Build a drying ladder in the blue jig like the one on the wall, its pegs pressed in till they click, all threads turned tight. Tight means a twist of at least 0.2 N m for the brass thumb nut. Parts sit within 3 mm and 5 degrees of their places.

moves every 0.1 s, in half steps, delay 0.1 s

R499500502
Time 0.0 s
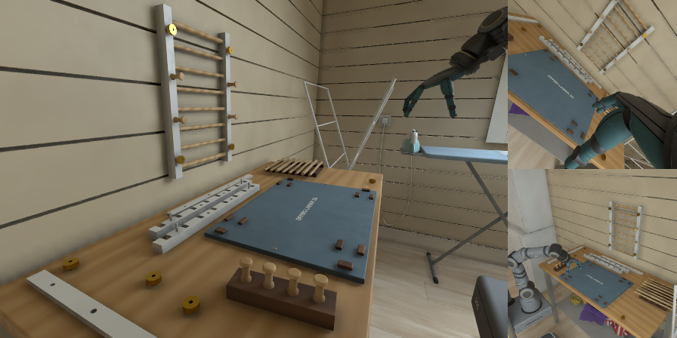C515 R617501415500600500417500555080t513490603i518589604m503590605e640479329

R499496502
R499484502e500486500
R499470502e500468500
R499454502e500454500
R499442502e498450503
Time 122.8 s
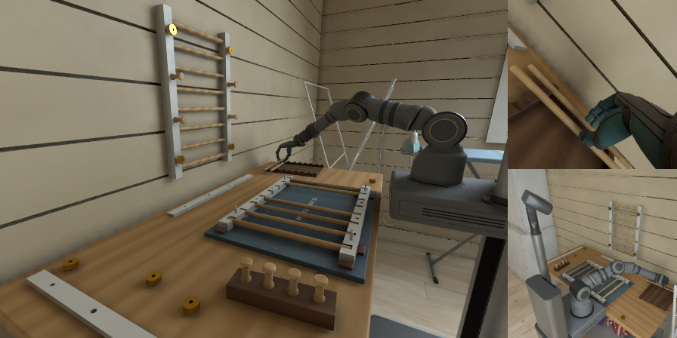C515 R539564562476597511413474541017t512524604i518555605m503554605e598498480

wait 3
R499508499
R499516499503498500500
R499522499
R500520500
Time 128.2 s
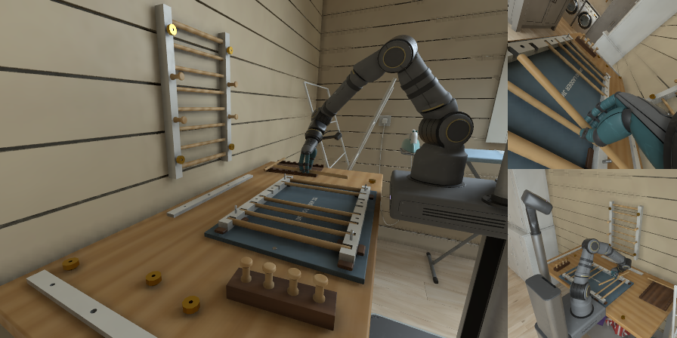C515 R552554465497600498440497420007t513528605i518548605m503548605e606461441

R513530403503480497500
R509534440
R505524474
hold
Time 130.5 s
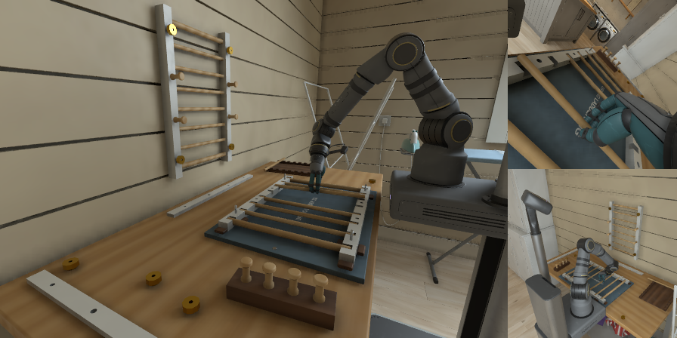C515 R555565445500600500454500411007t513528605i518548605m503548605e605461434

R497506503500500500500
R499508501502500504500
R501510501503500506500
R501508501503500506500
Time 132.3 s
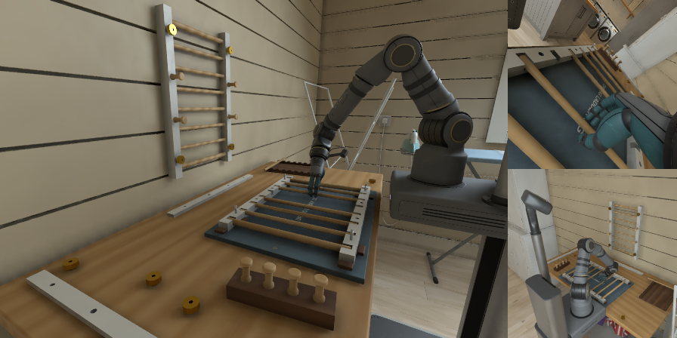C515 R554567445497600501454500411022t511522604i518557605m503557605e603462434

R500486500
R500468500
R501438501
R501412501
R501396501
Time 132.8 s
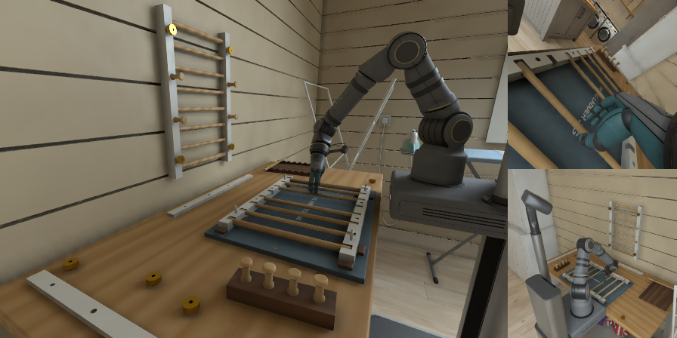C515 R554562445497600501454500411022t511522604i518557605m503557605e607459434

R500396500
R500418503500500500500
R500444503
R499470501
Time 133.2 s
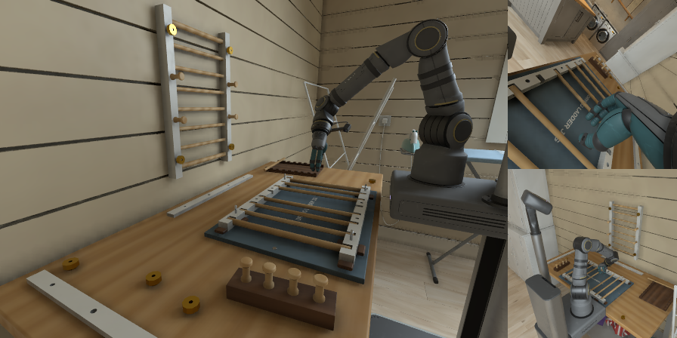C515 R554544445497600501454500411022t511522604i518557605m503557605e620453435

R500488500
hold
hold
hold
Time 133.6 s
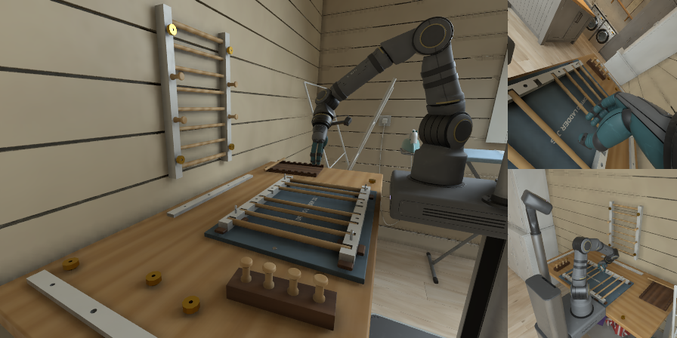C515 R555540445497600501454500411022t511522604i518557605m503557605e622452435

R497500503
R485498508502502507500
R462494517505506515500
R433488531508510527500
R405480546510516536500
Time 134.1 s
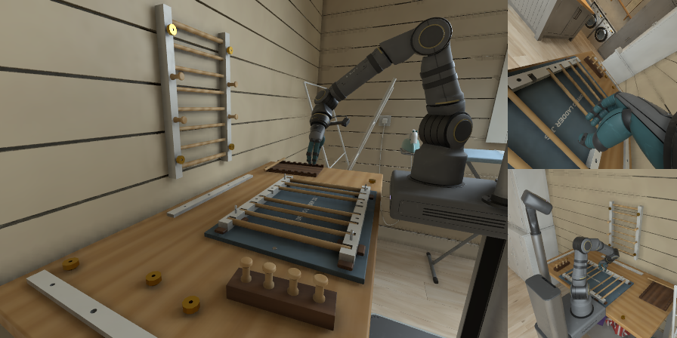C515 R550539447491600503452499412022t511522604i518557605m503557605e621452435

R382472565514522546500
R365462587520528554500e464518518
R355454611525536559500e461520527
R356446637528544561500e459526535
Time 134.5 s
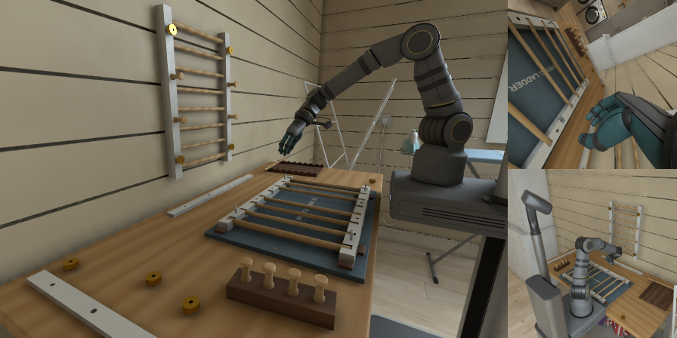C515 R527534459465592516441491419022t511522604i518557605m503557605e615455436

R367442663530554558500e455530543
R391444688529564551500e457536553
R421452708524574542500e460540561
R459470721515580531500e466544569
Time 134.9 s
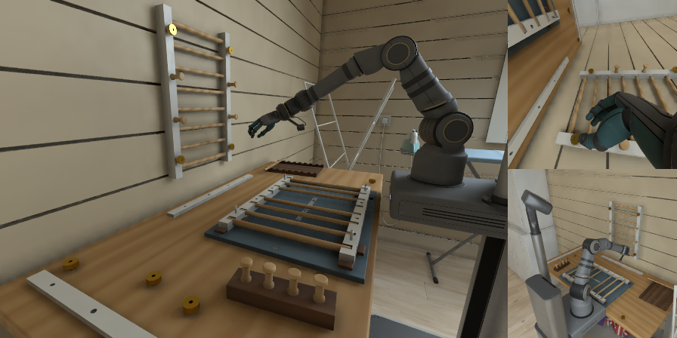C515 R503523490447571546422480441022t511522604i518557605m503557605e607460444

R495492722506584520500e473548579
R532518715492582509500e483552583
R561542696476578499500e492554585
R580560670463568496500e502556583
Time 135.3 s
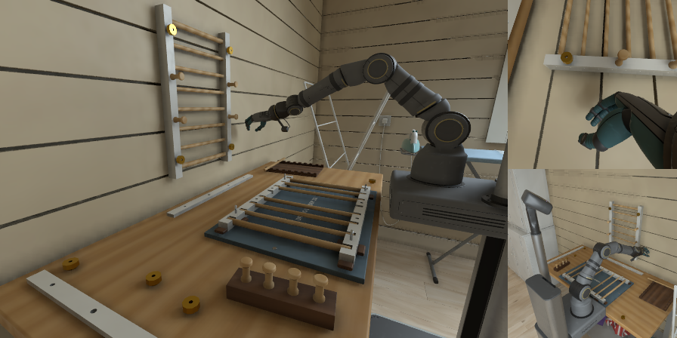C515 R504523531471566569405472487022t511522604i518557605m503557605e602469458

R586568637452556493500e511556582
R585570606445542498500e520554579
R575560578441528505500e528550573
R564546557442518512500e534548567
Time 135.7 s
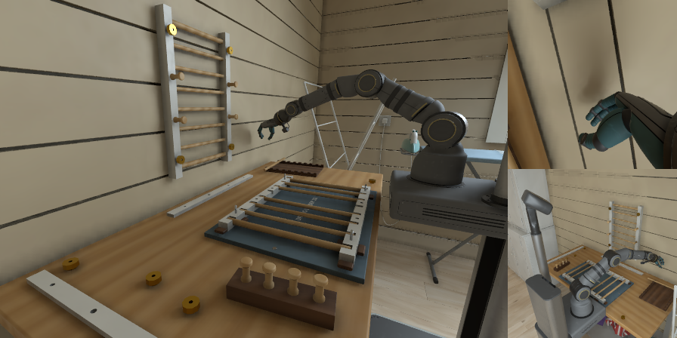C515 R520536555495586551406478528022t511522604i518557605m503557605e603479473

R551528542447508519500e536544558
R542512534456502521500e534540548
R532498527465498522500e531534540
R525492520474498522500e527524530
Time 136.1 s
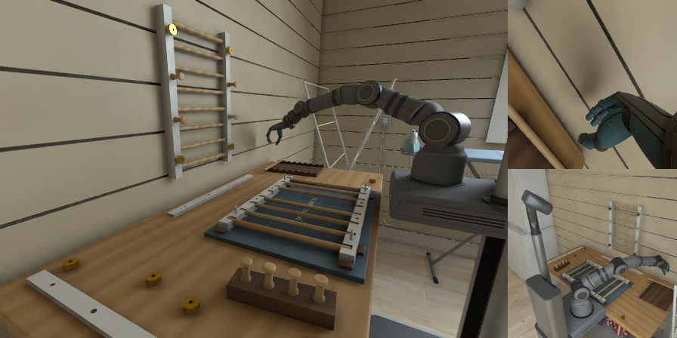C515 R529541562487597522411479539022t511522604i518557605m503557605e609487484

R519490515481498518500
R513492509489498512500
hold
hold
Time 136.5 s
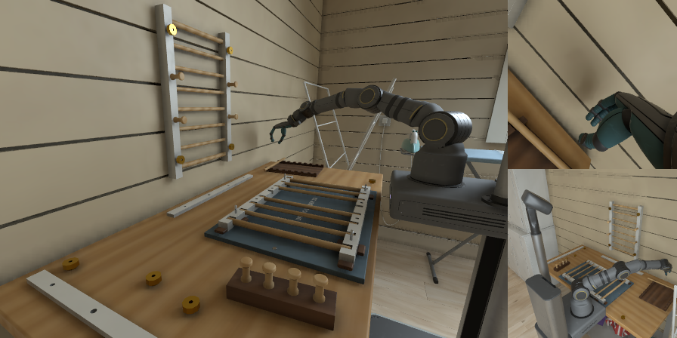C515 R532540564477597511412474541022t511522604i518557605m503557605e614491489

hold
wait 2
R500520500t502500500i500501500m500499500
R500544500t502508498i500496499m500497499
R500584500t501502500i500499500m500498500
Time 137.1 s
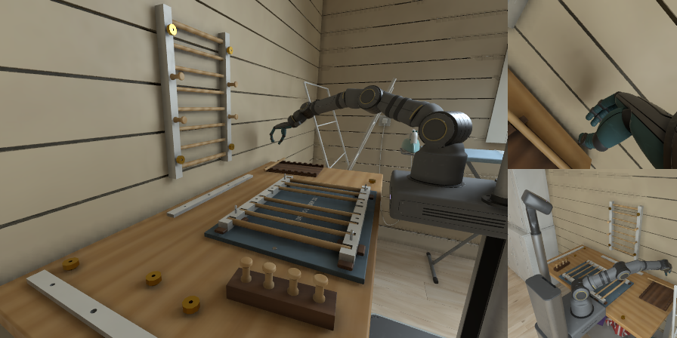C515 R532542564477597511412474540022t512522604i518557605m503556605e614491489

R500608500t501505499i500498500m500498499
R499604499t501513496i499492498m500495498
R499578499t500499500i500501500m500499500
R500542500t501505499i500496499m500498500
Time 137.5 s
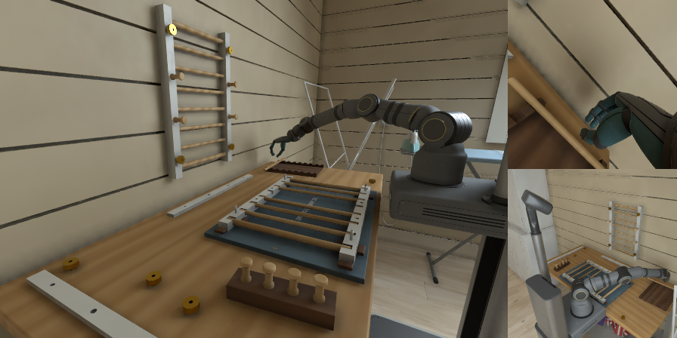C515 R532560564477597511412474541007t513532602i517552604m503552604e614499492

Rt499492502i500503501m500503501
Rt500494502i500502501
hold
Rt500497501
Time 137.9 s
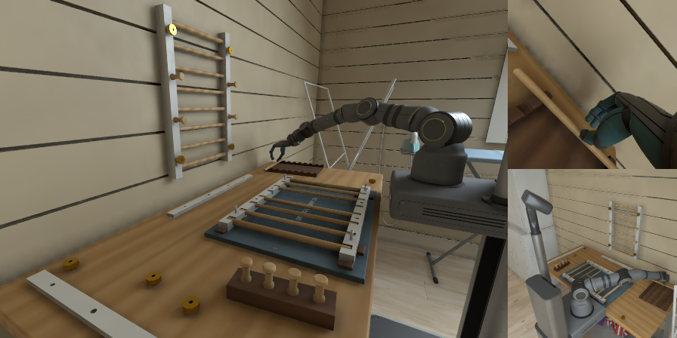C515 R532563564477597511412474541015t513526604i518554605m503554605e614502492

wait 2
R503506503
R504514507500502500500
R504522507
R502522504
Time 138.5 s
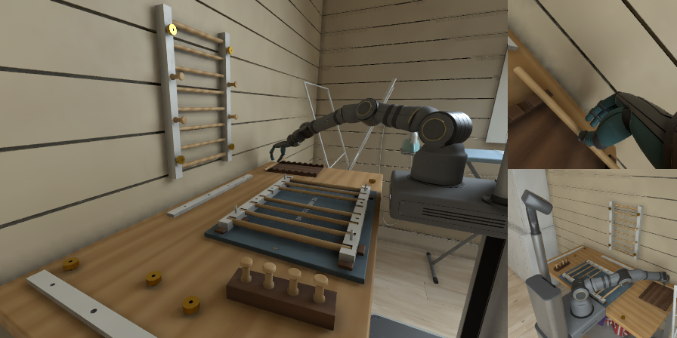C515 R532564565477597511412474541018t513524605i518555605m503555605e614503493

R501518501
R500512500
R500508500
hold
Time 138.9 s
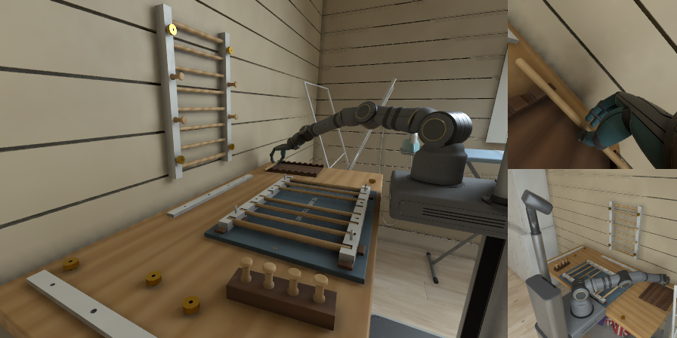C515 R532568565477597511413474541018t513524605i518555605m503555605e614506493

hold
hold
Rt500506500i500494500m500494500
Ri500493500
hold
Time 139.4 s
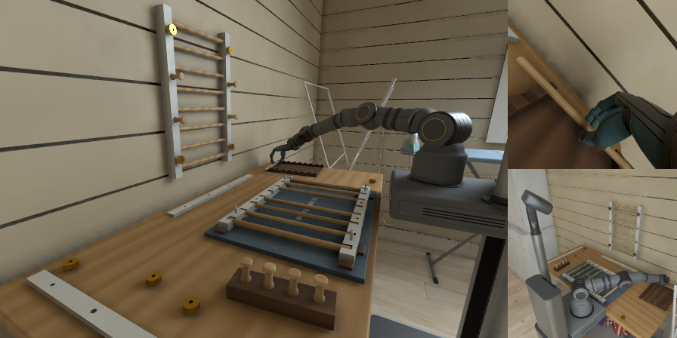C515 R532569565477597511413474541016t513525605i518554605m503554605e613507493

Rt500504500m500498500
Rt501506499i500496500m500497500
Rt501509498i500494499
Rt501511497i500492498m500496499
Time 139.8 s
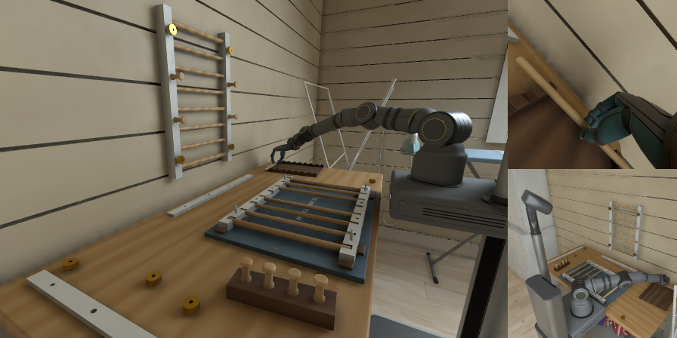C515 R532568565477597511413474541009t513528605i518550606m503550606e613507493

Rt501512496i500491497m500495498
Rt501514495i499490496m500495497
Rt501515494
hold
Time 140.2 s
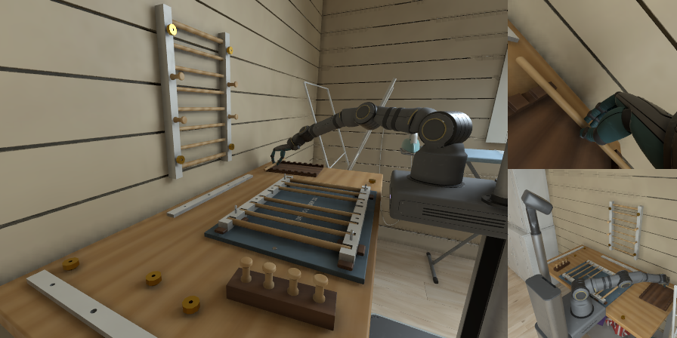C515 R532568565477597511413474541007t513529605i518549606m503549606e613507493

hold
hold
R500494500
R500486497
